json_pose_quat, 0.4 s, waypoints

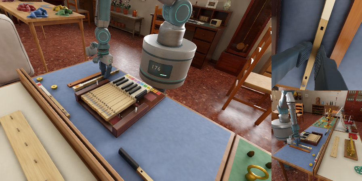R 300 -309 734, 0 0 -100, -32 -95 0, 12. Base. Camera 920 119 1196, -76 -25 -60, -39 92 10
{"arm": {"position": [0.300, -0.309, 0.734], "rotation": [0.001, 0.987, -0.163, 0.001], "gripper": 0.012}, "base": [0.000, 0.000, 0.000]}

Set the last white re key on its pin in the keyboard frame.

{"arm": {"position": [0.312, -0.293, 0.812], "rotation": [0.001, 0.997, -0.077, 0.001], "gripper": 0.000}}
